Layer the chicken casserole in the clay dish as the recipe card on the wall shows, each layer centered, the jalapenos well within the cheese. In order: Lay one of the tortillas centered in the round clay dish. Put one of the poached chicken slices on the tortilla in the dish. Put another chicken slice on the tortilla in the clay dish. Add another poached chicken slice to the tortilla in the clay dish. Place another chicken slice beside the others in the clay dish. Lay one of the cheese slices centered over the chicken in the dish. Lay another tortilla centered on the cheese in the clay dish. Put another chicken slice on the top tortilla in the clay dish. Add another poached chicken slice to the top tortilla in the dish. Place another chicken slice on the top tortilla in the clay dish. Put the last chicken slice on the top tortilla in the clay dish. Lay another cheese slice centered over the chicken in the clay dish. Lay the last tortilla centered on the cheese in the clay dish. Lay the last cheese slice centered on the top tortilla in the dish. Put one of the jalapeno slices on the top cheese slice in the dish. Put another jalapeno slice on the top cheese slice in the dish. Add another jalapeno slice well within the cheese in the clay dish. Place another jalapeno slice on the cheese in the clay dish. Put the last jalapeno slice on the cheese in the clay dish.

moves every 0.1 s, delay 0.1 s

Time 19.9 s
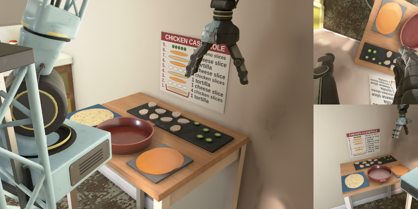C523 R554575491500600500412500548152t500408676i530590678m500590678r470590678e478448425

hold
B495500500
B482500500
B467500500
B459500500
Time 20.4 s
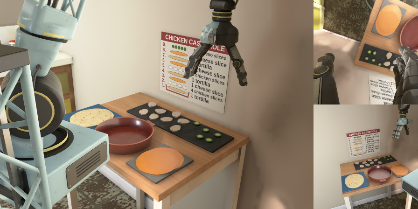C523 R552576487500600499412500548152t500408676i530590678m500590678r470590678e477448422

B462500500
B474500500
B489500500
hold
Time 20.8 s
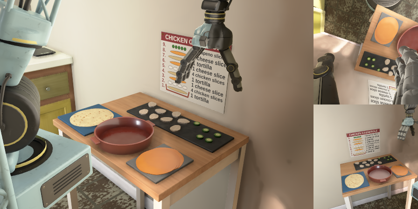C523 R545575473500600500412500548152t500408676i530590678m500590678r470590678e469448408

hold
hold
hold
hold
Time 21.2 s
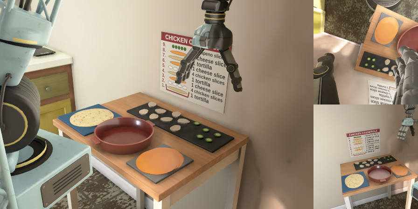C523 R545575474500600500412500548152t500408676i530590678m500590678r470590678e469448408

hold
Ri500504499r500504499
Ri500514494r500514494
Ri500522488r500522488
Ri500520488r500520488
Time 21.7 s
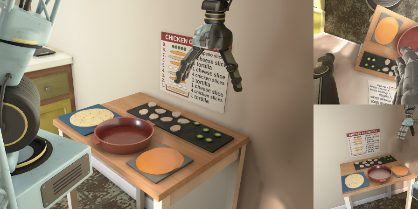C523 R545575474500600500412500548152t500408676i530596677m500590678r470596677e469448408

Ri500516489r500516489
Ri500514489r500514489
Ri500510491r500510491
hold
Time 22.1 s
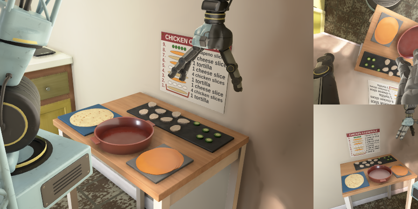C523 R545575474500600500412500548152t500407676i530618662m500590678r470618662e469448408

Rt500501500
R496501502500501500500t500504500i500502499m500496500r500502499
R490503506500504500500t500507500m500493500
R479506512500508500500t500510500m500490500
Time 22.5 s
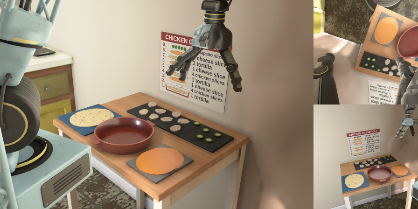C523 R544575474500600500413500549152t500409676i530625656m500589678r470625656e469448408

R468510518500511501500t500511500m500490500
R459512523501514501500t500510499m500490499
R457513525501515501500t500508499m500490499
R456513525501515501500t500506500m500490500
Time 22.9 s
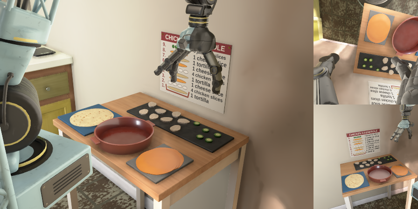C523 R532580482500600500422499562131t500421676i530625657m500576679r470625657e465447411

R456514525501516501500t500506500m500490500
R455514525501516501500t500507500m500489500
R456513525501515501500t500508500m500488500
R456513525501515501500t500508500m500488500
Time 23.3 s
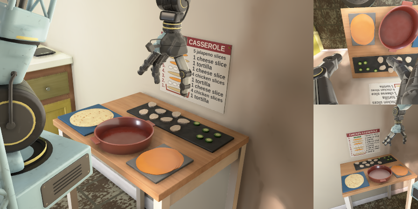C523 R512586493499600502439498579111t500429676i530625657m500563678r470625657e460447416

R456514525501516501500t500508500m500488500
R456514525501516501500t500508500m500489497
R456513525502515501500t500509500m500489492
R456513525502515501500t500509500m500489487
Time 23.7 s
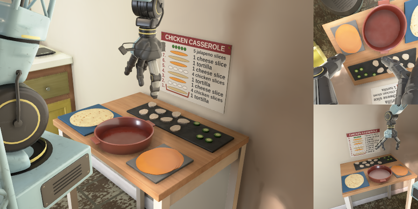C523 R493592504499600503460497592088t500437676i530625657m500548677r470625657e456447422

R456513525501516501500t500510499m500490485
R456514525501516501500t500509499m500490490
R456514526502515500500t500510495m500490495
R456513525502515500500t500510491m500490499
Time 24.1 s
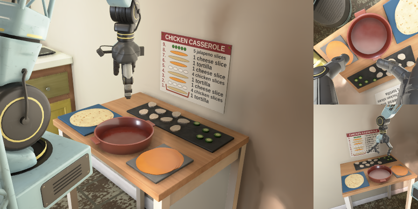C523 R473598516499600505483495599063t500448676i530625657m500534661r470625657e452449431

R456513525501516500500t500511486m500495500
R456514525501516501500t500510486m500495500
R455514525502515500500t500510491
R456513525502515500500t500508496
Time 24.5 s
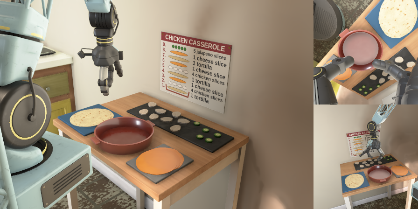C523 R454604527501600506508494600040t500462662i530625657m500525660r470625657e445452441

R455513525502516500500t500507499
R456513526501516500500t500506500
R456513525501515500500t500506500
R457513524502515500500t500503500i500499501m500497499r500499501
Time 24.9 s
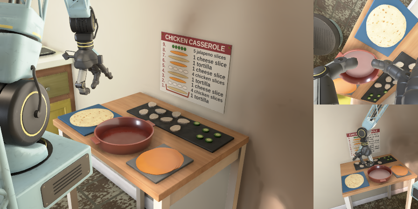C523 R434610538503600507531492595029t500471658i530625657m500523660r470625657e435457453

R459512523502514500500t500499500i500499500m500499500r500499500
R468510518501511500500t500502500
R480506512501507499500t500501500i500501499m500502500r500501499
R491502505501503500500t500502500i500503497m500501500r500503497
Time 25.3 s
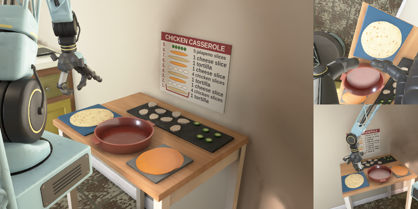C523 R417615548505600508550491586025t500473658i530621660m500522660r470621660e423463462

R497500501i500503497r500503497
R500500500i500505496r500505496
R500500500500500500500
Ri500505496r500505496
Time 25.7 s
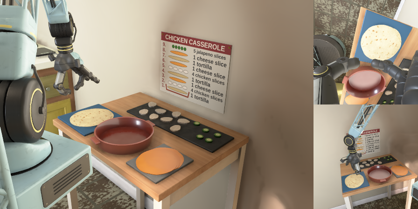C523 R414616549505600508552490585025t500475658i530620661m500523660r470620661e421464463

hold
R501503500
R501508500e501507500
R500514500e501515499
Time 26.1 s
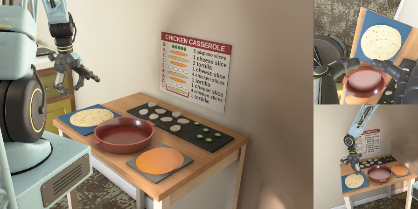C523 R414616549505600508553490585025t500475658i530625657m500523660r470625657e421464464

R500520499e500520499
R500524500e500522501
R500526500e500523503
R500523500e500521501
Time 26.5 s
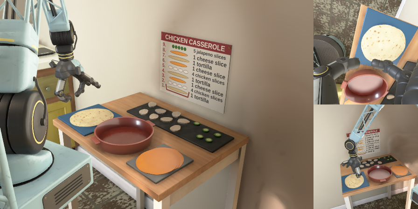C523 R414625549505600508553490585025t500475658i530625657m500523660r470625657e421472464

R500519499e500520499
R500519499e500520498
R501521500e500521500
R501521500e500520500
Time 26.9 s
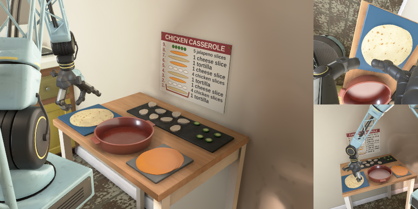C523 R414635549505600508553490585025t500475658i530625657m500523660r470625657e421481464

R500519500e500519499
R500519500e500520499
R500520500e500520499
R500520500e500520499
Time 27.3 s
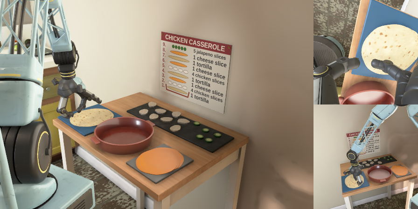C523 R415644549505600508553490585025t500475658i530625657m500523660r470625657e421490464

R500516500e500519497
R500510500e501514496
R500504500
hold
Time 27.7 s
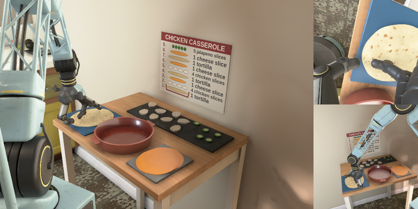C523 R414651549505600508553490585025t500475658i530625657m500523660r470625657e422498463

hold
hold
hold
hold
R501503500
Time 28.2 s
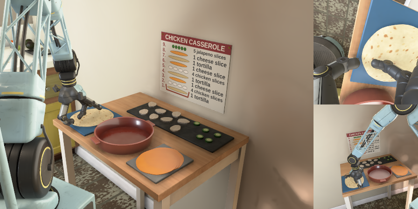C523 R414651549505600508553490585025t500475658i530625657m500523660r470625657e422499463

R501505500
R501505501
R501505501
R501505500
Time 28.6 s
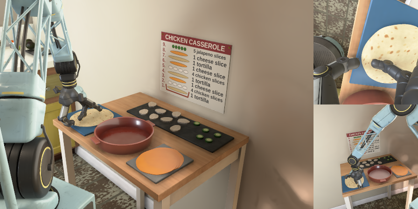C523 R415653550505600508553490585025t500475658i530625657m500523660r470625657e422499464

R500505500
R500505500
R500505500
R500504500
